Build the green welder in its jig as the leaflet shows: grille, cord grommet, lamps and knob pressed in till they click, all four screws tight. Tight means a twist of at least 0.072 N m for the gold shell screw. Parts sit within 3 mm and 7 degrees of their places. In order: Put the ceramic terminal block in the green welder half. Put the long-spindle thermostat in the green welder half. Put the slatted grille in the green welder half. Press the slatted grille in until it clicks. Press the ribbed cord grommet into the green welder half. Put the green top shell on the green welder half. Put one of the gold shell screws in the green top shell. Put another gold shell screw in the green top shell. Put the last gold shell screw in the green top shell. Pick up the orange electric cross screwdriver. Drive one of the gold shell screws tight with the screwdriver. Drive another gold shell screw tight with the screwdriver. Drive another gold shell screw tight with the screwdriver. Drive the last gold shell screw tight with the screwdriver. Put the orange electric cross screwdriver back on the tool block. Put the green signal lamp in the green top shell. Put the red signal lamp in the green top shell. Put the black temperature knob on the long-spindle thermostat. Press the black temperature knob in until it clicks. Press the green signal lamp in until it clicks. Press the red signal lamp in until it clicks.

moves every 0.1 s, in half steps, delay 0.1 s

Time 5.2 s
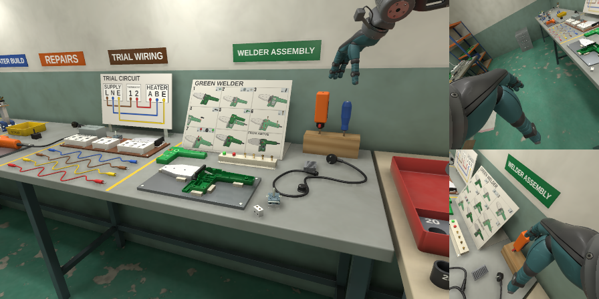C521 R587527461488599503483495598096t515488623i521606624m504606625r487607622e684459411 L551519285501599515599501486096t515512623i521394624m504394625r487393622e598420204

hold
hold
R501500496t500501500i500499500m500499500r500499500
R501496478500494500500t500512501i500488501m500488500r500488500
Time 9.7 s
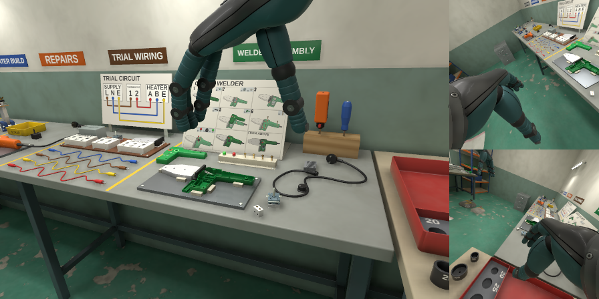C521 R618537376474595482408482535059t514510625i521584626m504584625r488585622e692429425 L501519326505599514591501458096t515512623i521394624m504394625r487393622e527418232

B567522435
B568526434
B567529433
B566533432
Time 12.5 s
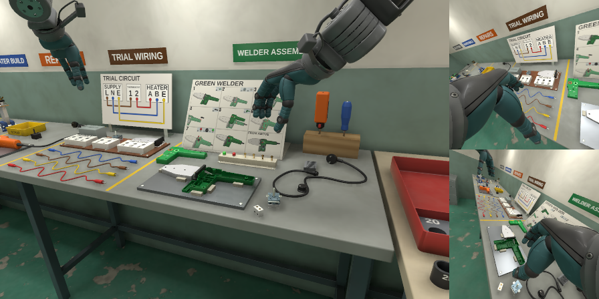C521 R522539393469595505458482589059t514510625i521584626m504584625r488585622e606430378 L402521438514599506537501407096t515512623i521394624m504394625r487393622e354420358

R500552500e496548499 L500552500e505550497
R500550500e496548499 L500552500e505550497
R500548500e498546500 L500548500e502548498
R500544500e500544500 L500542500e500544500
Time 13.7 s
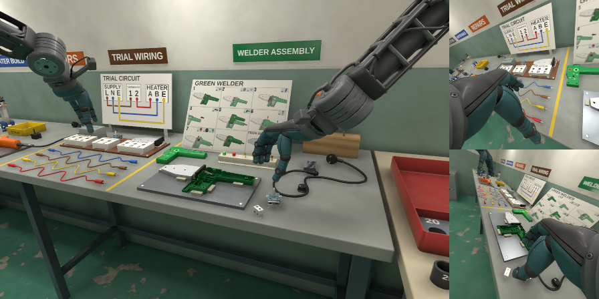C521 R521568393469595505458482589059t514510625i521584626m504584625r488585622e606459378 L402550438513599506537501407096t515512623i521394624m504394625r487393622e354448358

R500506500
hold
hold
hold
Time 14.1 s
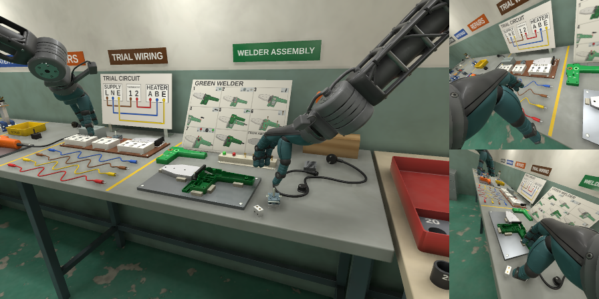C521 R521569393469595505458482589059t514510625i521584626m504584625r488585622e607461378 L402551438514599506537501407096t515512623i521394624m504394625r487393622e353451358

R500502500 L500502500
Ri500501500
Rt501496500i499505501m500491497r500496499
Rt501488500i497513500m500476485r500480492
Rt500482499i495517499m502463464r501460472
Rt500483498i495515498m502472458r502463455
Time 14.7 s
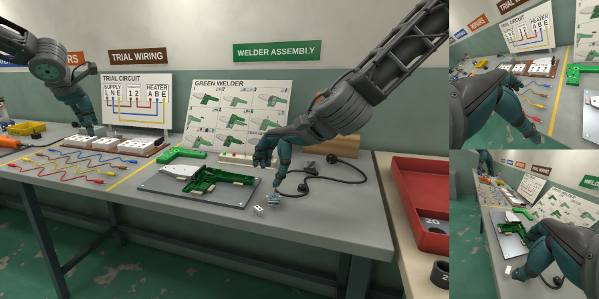C521 R522569393469595505458482589061t515505625i520591626m504572620r488577619e607461378 L402551438514599506537501407096t515512623i521394624m504394625r487393622e353451358

Rm502486471r501479458
Rm500497489r501495478
Rm500499494r501499493
Rm500500495r501501495
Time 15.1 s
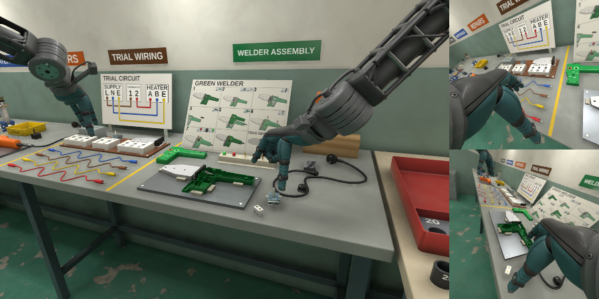C521 R522569393469595505458482589070t515488623i515604624m506544579r489540571e606462378 L402551438514599506537501407096t515512623i521394624m504394625r487393622e353451358

R500504500t500509501i500491501
R502516502t500511501i500488501
R501530506t500514501i500490500
R499544506t500512500i500495499
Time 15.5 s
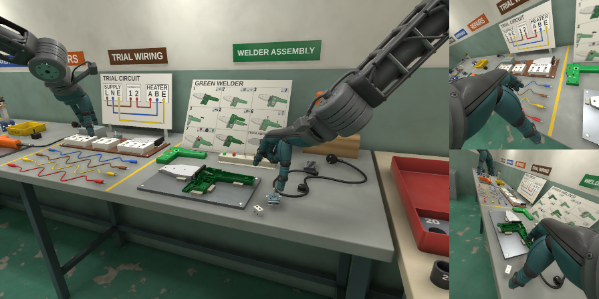C521 R522571393469595505458482589058t515496624i515595627m506544574r490541566e606462378 L402551438514599506537501407096t515512623i521394624m504394625r487393622e353451358

R497550506t500512500i500492499
R495544503t500512500i500489500
R496532501t500511500i500489500
Rt500510500i500488500
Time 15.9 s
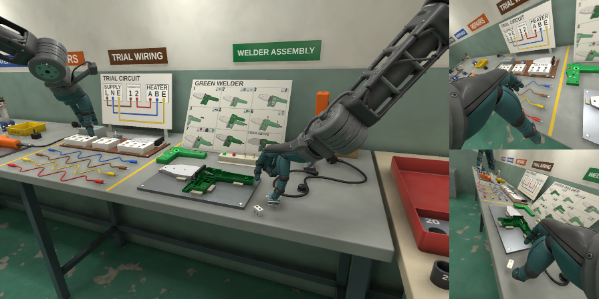C521 R521580395469595505458481589037t515511625i515583625m506544574r490541566e602469379 L402551438513599506537501407096t515512623i521394624m504394625r487393622e353451358

R500504502t500509500i500490500
Rt500502500i500494500
Rt500503500i500497500
R500500500t500501499i500496499
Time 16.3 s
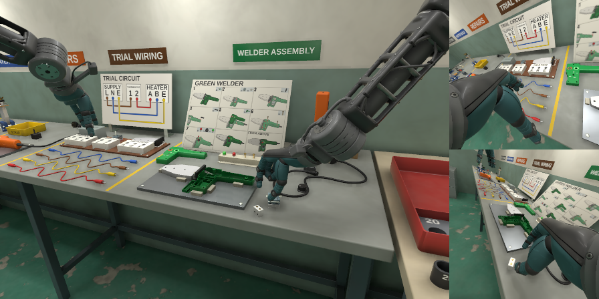C521 R521582395469595505458482589021t515521625i515572626m506543574r490541566e601470379 L402551438514599506537501407096t515512623i521394624m504394625r487393622e353451358

R496516499t500501500i500499500
R490538497t500502499i500497499
R484548498t500506499i500493499m500500498r500500498
R484548500t500501500i500499500m500500501r499500500
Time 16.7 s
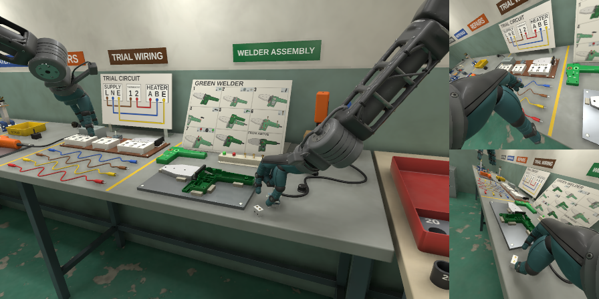C521 R520586394469595505458482589019t515523624i515569625m506543574r490541566e598473379 L402551438514599506537501407096t515512623i521394624m504394625r487393622e353451358

R488538502i500503501m500500501
R491526503r500500501
R496514501
hold
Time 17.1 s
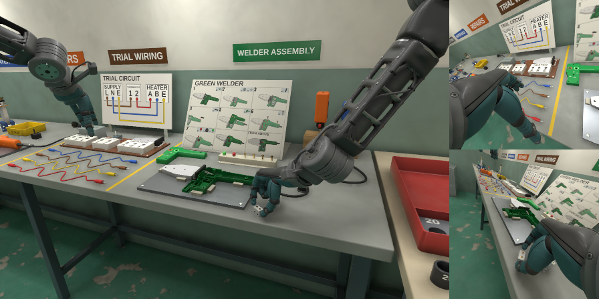C521 R517595395469595505458482589017t515524624i516570626m506543574r490541566e592479380 L402551438513599506537501407096t515512623i521394624m504394625r487393622e353451358

hold
Rt500502500i500497499
Rt500505500i500494499
Ri500495500
Rt500504500
Rt500499500i500501500
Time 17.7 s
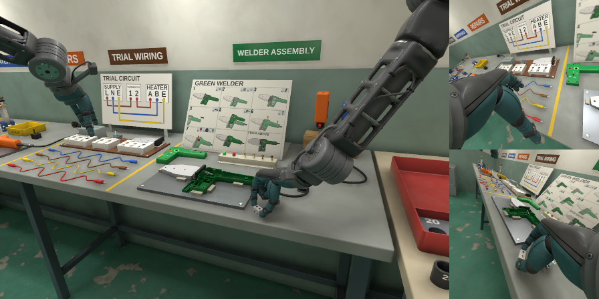C521 R517595395469595505458482589012t515528624i516566625m506543574r490541566e592480380 L402551438514599506537501407096t515512623i521394624m504394625r487393622e353451358

Rt500503499i500496499m500500499r500500499
Rt501508498i501492498m500500497r500500497
Rt501512497i501489497
Rm500500497r500500497
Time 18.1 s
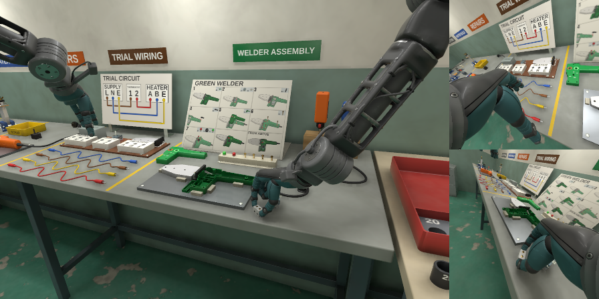C521 R517595395469595505458482589010t515529624i516564625m506543572r490541564e592480380 L402551438514599506537501407096t515512623i521394624m504394625r487393622e353451358

R500486500502498500500i501490497m500500497r500500497
R499468504500496500500m500500497
R491454519500488500500m500500497r500500497
R476448539500478500500m500500497e533472507
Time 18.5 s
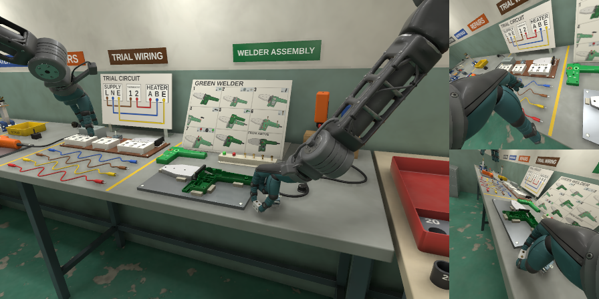C521 R517590395469595504456482588009t515529624i515564625m506544569r490541561e594478380 L402551438514599506537501407096t515512623i521394624m504394625r487393622e353451358

R458452560500472500500m500500497r500501497
R450462575498470498500
R453474572500472500500m500500497r500501498
R464484551500478500500
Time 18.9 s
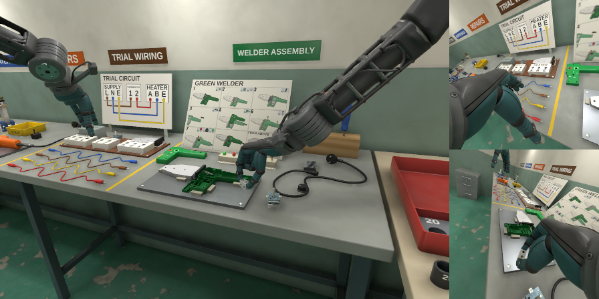C521 R510582406470595498441483579009t515529624i515564625m506544566r490542558e599474381 L402551438514599506537501407096t515512623i521394624m504394625r487393622e353451358

R474494539500484500500m500501498r500501499
R472494536500486502500e486514502
R469492544502486502500e507522562
R468494550500482500500e521528616
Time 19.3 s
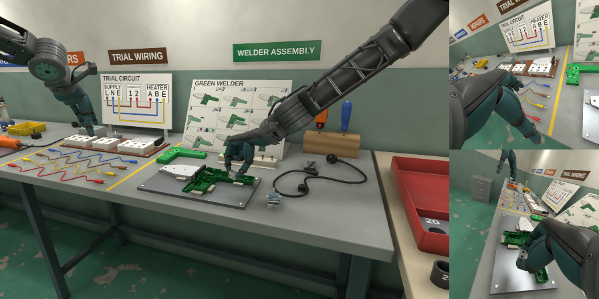C521 R502579417469595494430482569010t515529624i515564625m506544563r490543556e596477381 L402551438513599506537501407096t515512623i521394624m504394625r487393622e353451358

R469498556500480498500e516528636
R463500557498478498500e500524632
R458506562498476498500e484520631
R455510570498474498500e469516635
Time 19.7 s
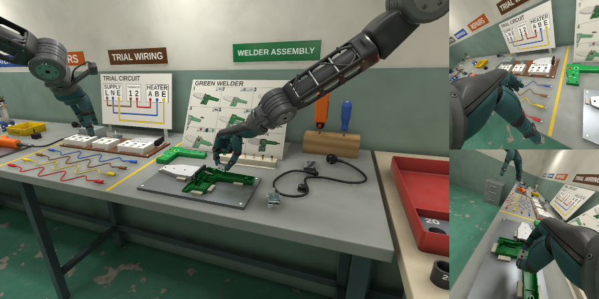C521 R494579428472595489420483558010t515529624i515564625m506545563r490543556e598482406 L402551438513599506537501407096t515512623i521394624m504394625r487393622e353451358

R458520566500474500500e458514627
R463536555500474500500e449512610
R476542535498482498500e454514566
R489538517e469514520
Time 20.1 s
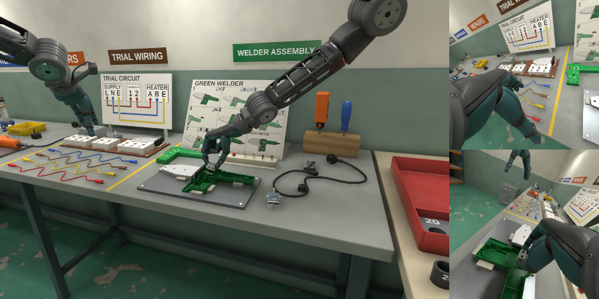C521 R486585441475596485411483542010t515529624i515564625m506545563r490543556e590486432 L402551438513599506537501407096t515512623i521394624m504394625r487393622e353451358

R500526500e484512496
Re495506495
hold
hold
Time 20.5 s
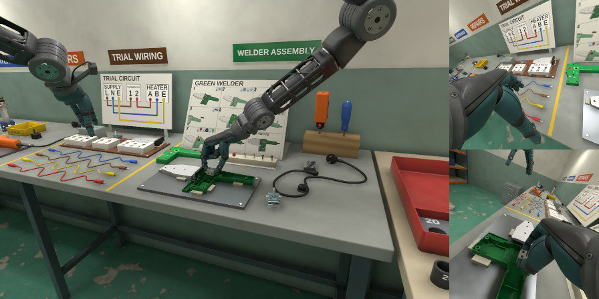C521 R486589442475596484410484541010t515529624i515564625m506545563r490543556e586488434 L402551438514599506537501407096t515512623i521394624m504394625r487393622e353451358

R498502500500496500500t500510497
R498506500500494502500
hold
R500500500500498500500 L500500500
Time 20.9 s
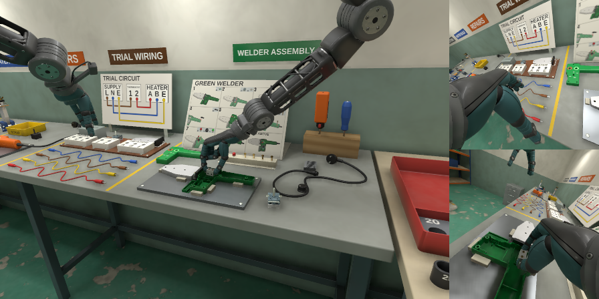C521 R485590442475595483409483538010t515529624i515564625m506545563r490543556e585488436 L402551439513599506537501407096t515512623i521394624m504394625r487393622e353451358

hold
hold
hold
R500502498500502500500
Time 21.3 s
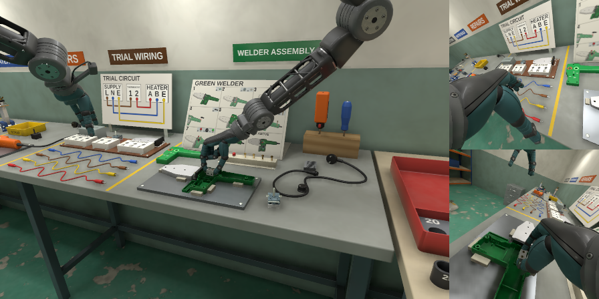C521 R485590442476595483409483538010t515529624i515564625m506545563r490543556e585488436 L402551439514599506537501407096t515512623i521394624m504394625r487393622e353451358

R500504500
R500508500
R500506502
R502506500
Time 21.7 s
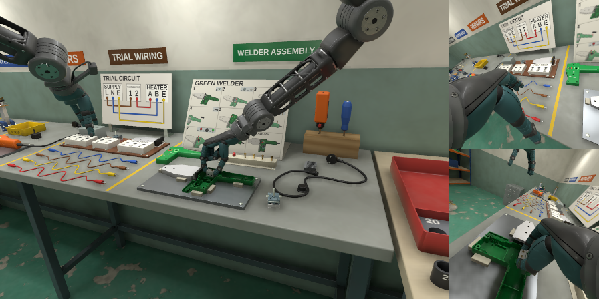C521 R485590442475595483409483539009t515530623i515564625m506545563r490543556e585488435 L402551439514599506537501407096t515512623i521394624m504394625r487393622e353451358

R502506500
hold
hold
R502498502t499508498i502489497
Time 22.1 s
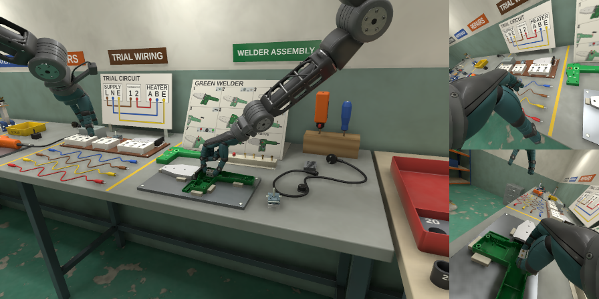C521 R485591442475595483409483539009t515530623i515564625m506545563r490543556e584488435 L402551438513599506537501407096t515512623i521394624m504394625r487393622e353451358

R502496500
hold
R500498500
hold
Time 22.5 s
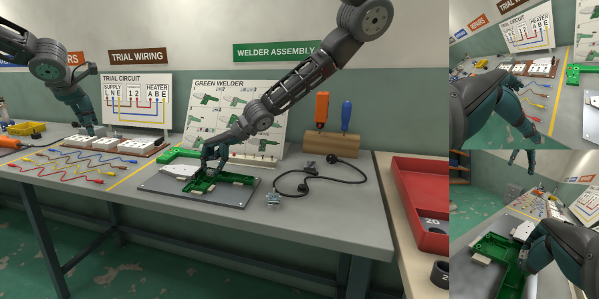C521 R485590442475595483409483539009t514530623i516564625m506545563r490543556e585488435 L402551439514599506537501407096t515512623i521394624m504394625r487393622e353451358

hold
R500500500496502501500
R500500500493504503500
R500500502493506503500
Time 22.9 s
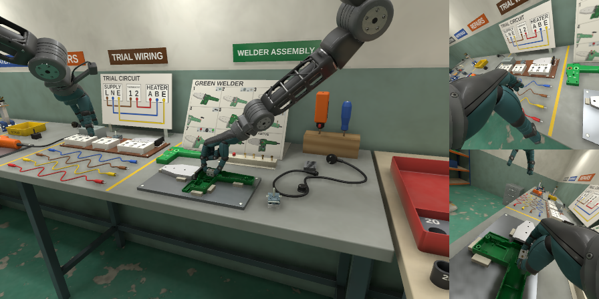C521 R485590442475595482410484540010t514530623i516564625m506545563r490543556e585488436 L402551438514599506537501407096t515512623i521394624m504394625r487393622e353451358

R500498500493506503500
R500498500495504503500t502510498
hold
hold
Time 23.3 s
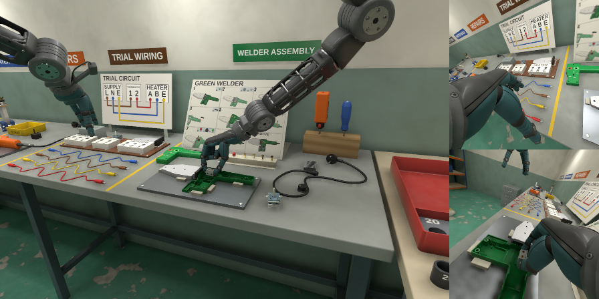C521 R485590442472594479412483544010t514529624i516564625m506545563r490543556e585488435 L402551439514599506537501407096t515512623i521394624m504394625r487393622e353451358

hold
hold
R500502500500500498500
R500504500
R500506500
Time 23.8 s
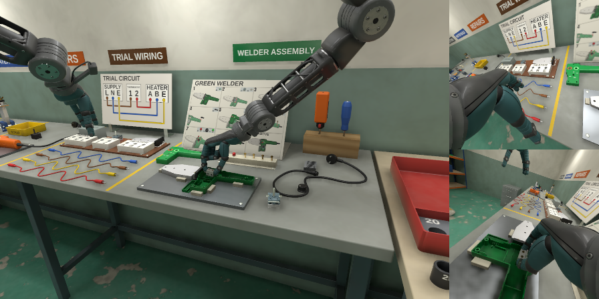C521 R485590442472594479411484543010t514530624i516564625m506545563r490543556e585488434 L402551439514599506537501407096t515512623i521394624m504394625r487393622e353451358

R500506500
R500506500
hold
hold
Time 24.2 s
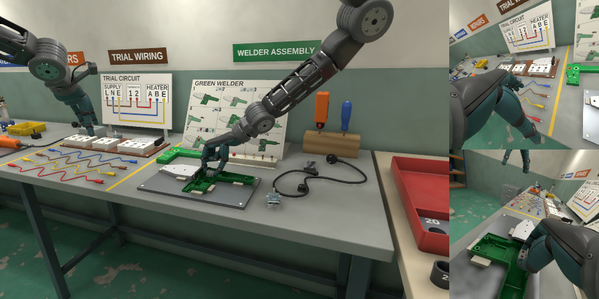C521 R485591442473594479411484543010t514530624i516564625m506545563r490543556e584489434 L402551439514599506537501407096t515512623i521394624m504394625r487393622e353451358

hold
Rt501505499i501495499
Rt501500500i500499500
Rt500498500i500502500
Rt500498500i500502500
hold
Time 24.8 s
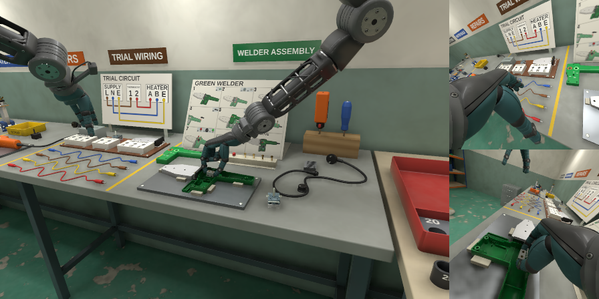C521 R485591442473594479411484543012t515528624i516566625m506545563r490543556e584489434 L402551439514599506537501407096t515512623i521394624m504394625r487393622e353451358

hold
R502490502t500499500m500500501
R507474505
R513464510m500499502r500499502
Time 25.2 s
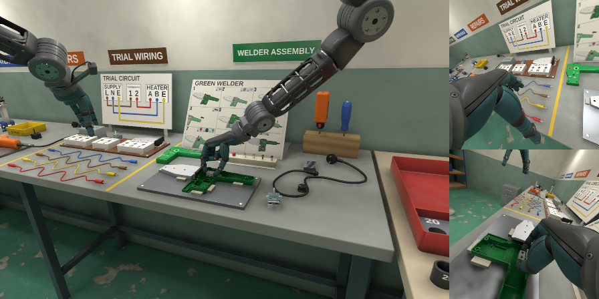C521 R485590442472594479411484543014t515527624i516566625m506545563r490543556e585488434 L402551438514599506537501407096t515512623i521394624m504394625r487393622e353451358

R513462510t500499500i499501500m500499505r500499505
R507472505m500500506r500499505
R504486503i499501500m500500503r500499506
Ri500501500m500500502r500499505
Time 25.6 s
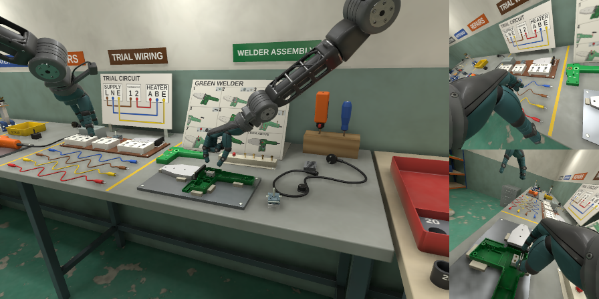C521 R488583444473594479411484543015t514526624i515567625m506544569r490541561e590484438 L402551439514599506537501407096t515512623i521394624m504394625r487393622e353451358

Rm500500502
hold
R500496500500496500500t501492500i500507500m500500502
R502490502498488500500i500507500m500500502
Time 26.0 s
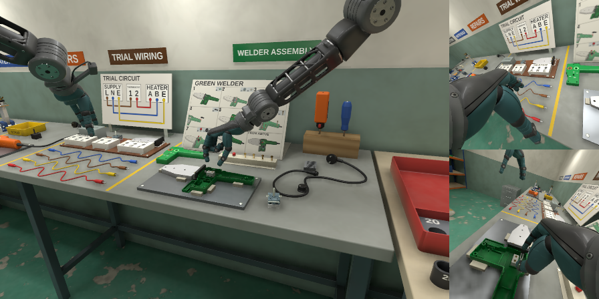C521 R488583444473594479411484543016t515525624i515569625m507544571r490541565e590483438 L402551438514599506537501407096t515512623i521394624m504394625r487393622e353451358

R506482501496480499500t500494500m500500502
R510478500496472499500m500500503r500500501
R518476491494466499500
R521478485494464499500
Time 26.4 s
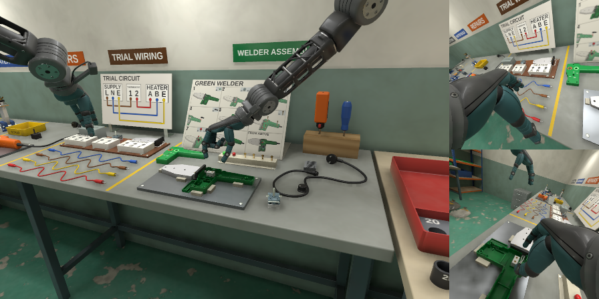C521 R489579443477593473405485529026t515518624i515575625m507543574r490541566e589478450 L402551438514599506537501407096t515512623i521394624m504394625r487393622e353451358

R521482479492462497500
R520486473493462495500
R520490473495462495500e452464562
R521494471492460497500e450470551
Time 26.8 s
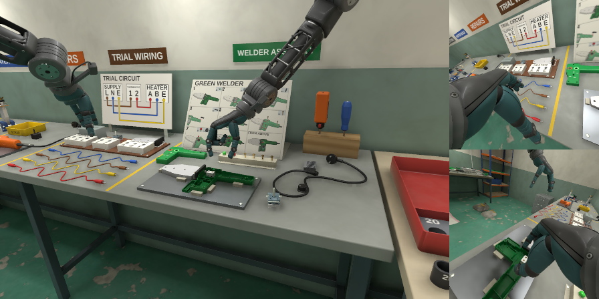C521 R494575438487592464401487503026t515518624i515576625m507543575r490541566e581467467 L402551439513599506537501407096t515512623i521394624m504394625r487393622e353451358

R521496469493460495500
R519496470495462495500
R519498468495462495500
R519500467495462495500
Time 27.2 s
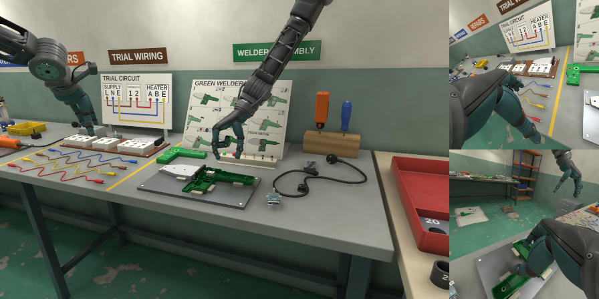C521 R499574431501591458404490475026t515518624i515576625m507543575r490541566e570462477 L402551439513599506537501407096t515512623i521394624m504394625r487393622e353451358

R517500468495462493500e446492520
R519502468497462493500e458502510
R519504467497462493500e465510503
R519506467497462493500e464512501
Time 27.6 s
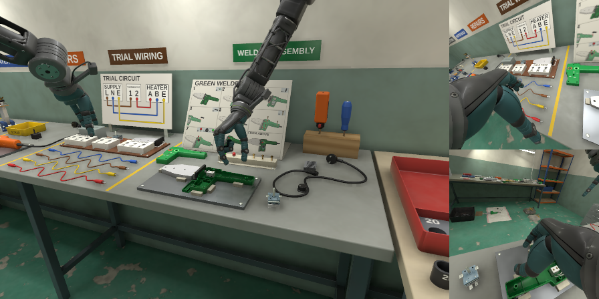C521 R504575424517589458414492449026t515518624i515576625m507543575r490541566e559460482 L402551439513599506537501407096t515512623i521394624m504394625r487393622e353451358

R517506466497462493500e462514498
R519508467497462493500e462518494
R519510467499462494500e463520492
R519510467499462494500e461522490
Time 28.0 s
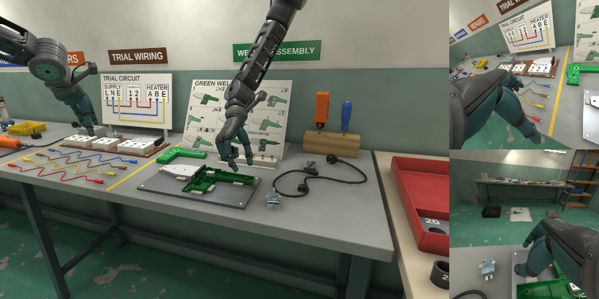C521 R508576417532587463431495427026t515518624i515576625m507543575r490541566e552463481 L402551439513599506537501407096t515512623i521394624m504394625r487393622e353451358

R519512467499462494500e459524488
R521514469499462492500e462526484
R523516469501462492500e463528480
R523518471501462494500e467530477
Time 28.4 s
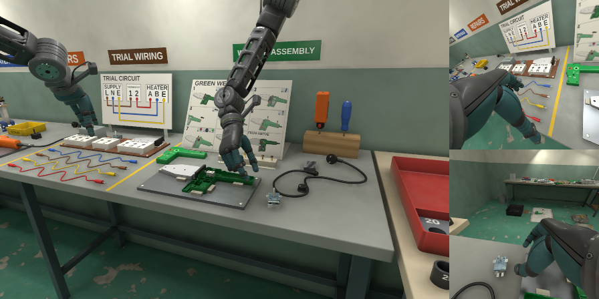C521 R513579411546585474454497411026t515518624i515576625m507543575r490541566e544468478 L402551439513599506537501407096t515512623i521394624m504394625r487393622e353451358

R522520477501462494500e472534473
R519522481501466494500e478534470
R516520486501472494500e484528473
R511514492501480496500e489522480
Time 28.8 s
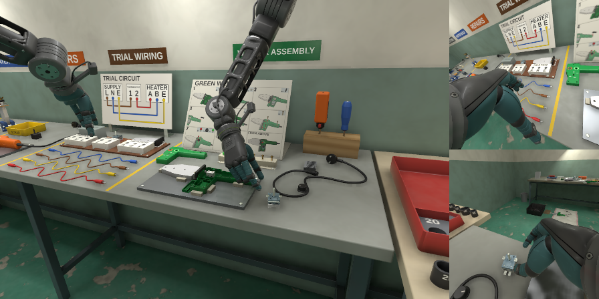C521 R518583407554583487479499402026t515518624i515576625m507543575r490541566e538475473 L402551439513599506537501407096t515512623i521394624m504394625r487393622e353451358

R507508495502488498500e496512489
R504504499
hold
hold
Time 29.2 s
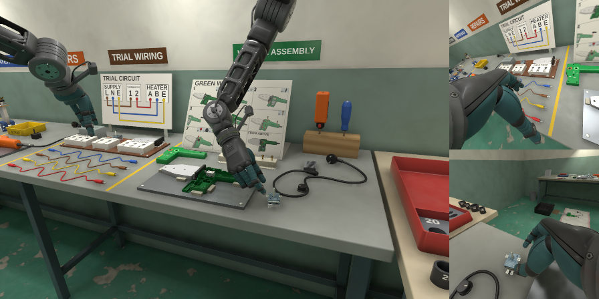C521 R520585406556582493486501401026t515518624i515576625m507543575r490541566e537478470 L402551438514599506537501407096t515512623i521394624m504394625r487393622e353451358

hold
R510516500e514514488
R522532499e530526476
R529536496e537530469
R525534496e533528471
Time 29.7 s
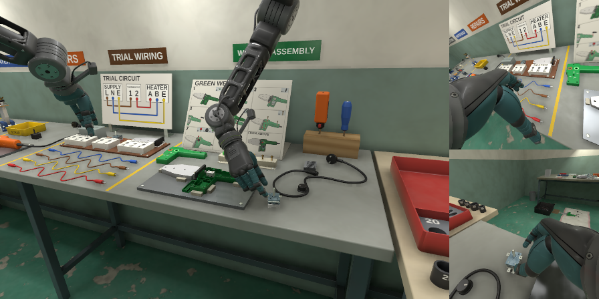C521 R522588406556582492486500401026t515518624i515576625m507543575r490541566e540481468 L402551439514599506537501407096t515512623i521394624m504394625r487393622e353451358

R519526497e524522475
R512516498e517514484
R506508501500500500500
hold
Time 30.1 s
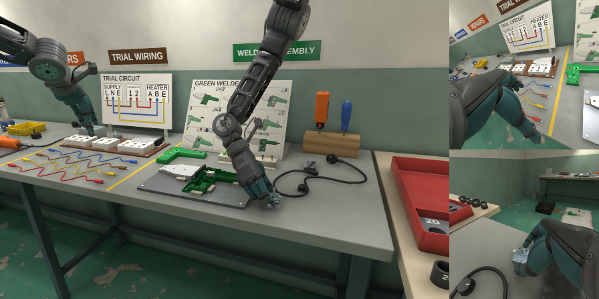C521 R526594405556582492486500401026t515518624i515576625m507543575r490541566e545486462 L402551438514599506537501407096t515512623i521394624m504394625r487393622e353451358

hold
hold
Rt500505500i500495500
hold
Rt500505500i500495500
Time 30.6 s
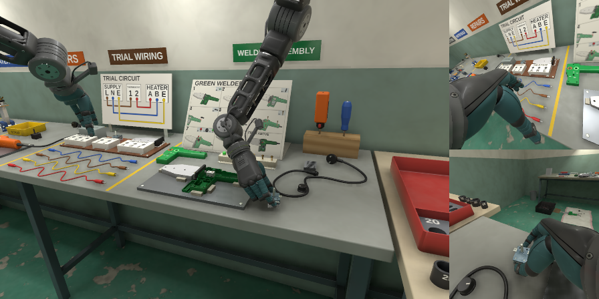C521 R527594405557582492486500401023t515520624i515573625m507543575r490541566e545486462 L402551439514599506537501407096t515512623i521394624m504394625r487393622e353451358

Rt500502500i500497500
Rt501508498i501491498m500500498r500500498
Rt501514497i502485496m500500497r500500497
R500492500500502500500t501517496i502483495m500500497r500500497e510498502
R498478500500504500500t501517496m500500497r500500497e528496504
